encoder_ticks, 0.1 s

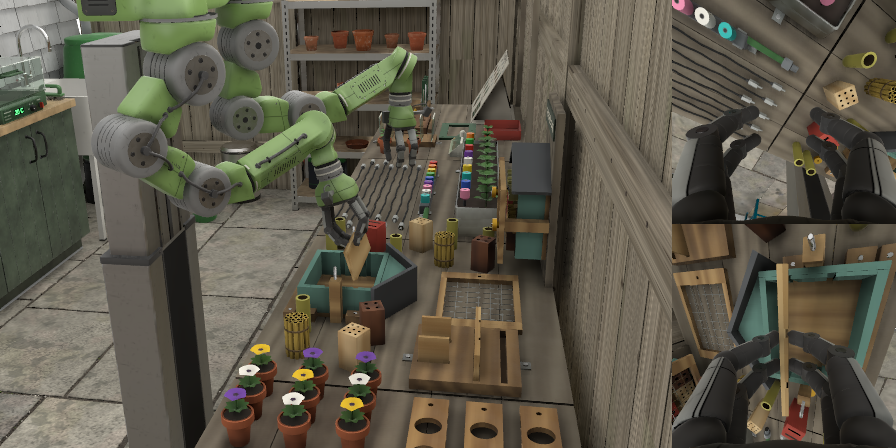R joints -54 -48 86 69 124 120 10, 341 46 148, 31 -3 -95, -95 0 -31, 4, tips 18 -10 146, 18 11 146, -18 10 146, -18 -10 146. L joints 41 -14 88 39 120 148 -163, 401 479 211, 0 0 -100, 47 -88 0, 56, tips 18 36 147, 18 -36 146, -18 -36 146, -18 36 146. Torso joints 821. Base. Camera 609 -1493 771, -18 92 -35, 98 18 -3
1434,1499,3029,2829,3454,3408,2163,4,18,-10,146,18,11,146,-18,10,146,-18,-10,146,2518,1884,3045,2496,3415,3729,189,56,18,36,147,18,-36,146,-18,-36,146,-18,36,146,821,0,0,2048

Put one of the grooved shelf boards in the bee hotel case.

1432,1510,3002,2844,3451,3404,2160,0,18,4,140,18,-9,137,-18,-9,137,-18,8,138,2518,1883,3064,2476,3418,3724,193,56,18,36,147,18,-36,147,-18,-36,147,-18,36,147,817,0,0,2048
